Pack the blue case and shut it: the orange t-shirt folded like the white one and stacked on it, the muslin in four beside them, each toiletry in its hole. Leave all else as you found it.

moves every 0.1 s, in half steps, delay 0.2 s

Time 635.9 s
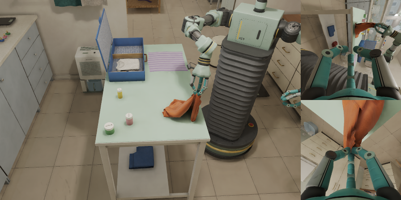C542 R560702491487593465598518511001t500492647i507505648m493505647e556650581 L681719495407537499469420449016t500516647i514492647m487492646e785667538

hold
hold
R513498499497500501500 L491496504t500506500i505497500m494497500
R528500494 L485496502t500514500i512493500m487493500
R546504486494500501500 L476496504500498500500t500522500i519489500m481489500
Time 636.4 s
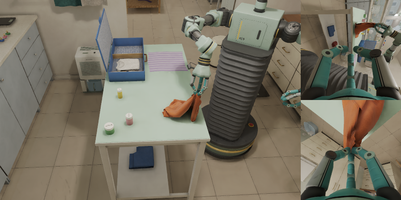C542 R560702491486593465598518511001t500492647i507505648m493505647e556650581 L681719495407537499469420449016t500516647i514492647m487492646e785667538

R554508484493500503500 L472496504t500525500i523487500m478487500
R561512481491500504500 L466498505499496502500t500526500i524486500m476486500
R565514479491500504500 L464496506t500525500i523486500m477487500
R568520479491500504500 L460496503m484491500
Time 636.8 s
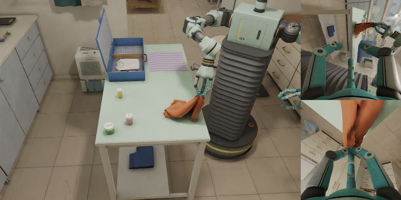C542 R566703488486592463598519511001t500492647i507505648m493505647e558651579 L678719495407537498469420449058t500538647i531482647m469482647e784668536

R570522478491500504500 L457496504500496500500
R572528479489500503500 L456496503
R572532479487500501500 L455496505500496500500
R568538481486500500500 L456496506499496502500
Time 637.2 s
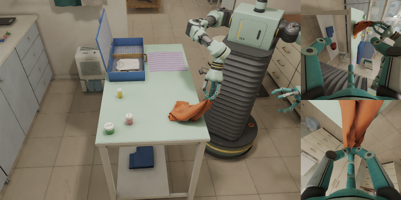C542 R576706484484590459597522510001t500492647i507505648m493505647e562653576 L672719495407536497470420448108t500562647i553469647m447469647e781670533

R565544482486500500500 L456496506
R559546485486498500500 L457496504497496501500
R556550486487498501500 L459496505
R550550489488498500500 L462496504500496500500
